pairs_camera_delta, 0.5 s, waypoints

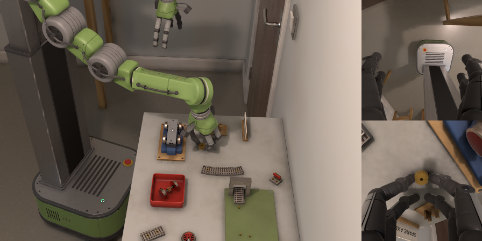R 83 70 1600, 14 62 77, -72 -48 51, 19, tips 18 -17 146, 18 18 146, -18 11 144, -18 -12 144. L -48 -325 1824, -1 74 67, -38 62 -69, 126, tips 18 74 147, 18 -74 147, -18 -74 147, -18 74 147. Base. Camera 1148, 1 -74 -67

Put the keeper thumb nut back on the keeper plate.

R: position x=-2 y=-40 z=-35 rotation rx=+0.0 ry=-1.8 rz=-1.7 grip=-15 thumb thumb_x=+0 thumb_y=+5 thumb_z=-2 index index_x=+0 index_y=-6 index_z=-2 middle middle_x=+0 middle_y=+1 middle_z=+0 ring ring_x=+0 ring_y=+1 ring_z=+0 | L: rotation rx=+0.0 ry=+0.0 rz=-0.1 | base forward=+0 left=+0 turn_left=+0.0
